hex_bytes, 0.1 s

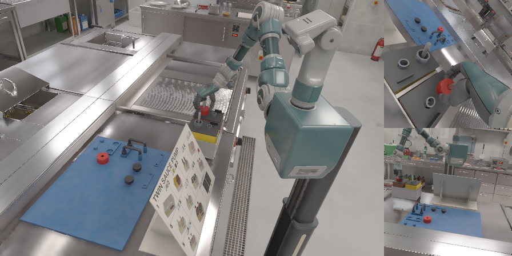R 119 719 1226, 0 100 -2, -98 0 -18, 41, tips 16 16 124, 25 70 125, 7 75 125, -10 41 57, -22 41 52. Base. Camera 892, 5 57 82, 100 -8 0

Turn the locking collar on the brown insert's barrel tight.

7FB7F580480680389BB918008008008008008008008008007FC80F7F97FA8107F1800800800
